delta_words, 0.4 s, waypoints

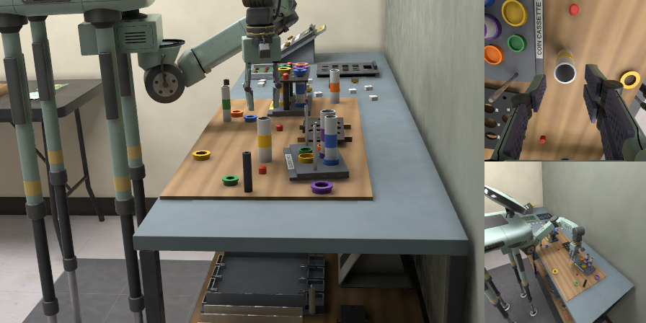R 33 346 1506, 0 100 0, -100 0 -8, 46. Base. Camera 502, -1 31 95, 100 5 0

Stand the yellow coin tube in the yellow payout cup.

R left 1 down 53 near 1 tipaway 0 B500500500
